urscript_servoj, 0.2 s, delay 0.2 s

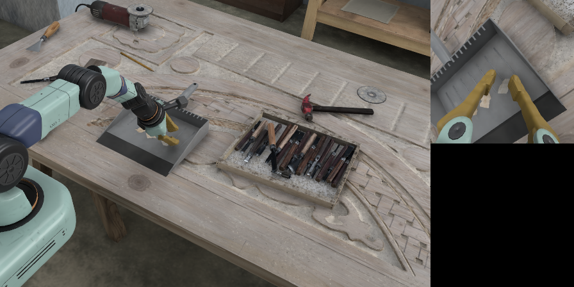R joints -6 83 54 -41 17 100, 554 6 690, 51 -14 -85, -75 -56 -36, 26. Torso joints 649. Camera -173 -496 1488, 65 33 -68, 50 -86 7
servoj([-0.0971, 1.4500, 0.9343, -0.7085, 0.2943, 1.7382])
rq_move(189)
set_torso([0.649])

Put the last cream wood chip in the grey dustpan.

servoj([-0.1042, 1.0396, 1.4626, -1.0686, 0.2200, 2.1141])
rq_move(87)
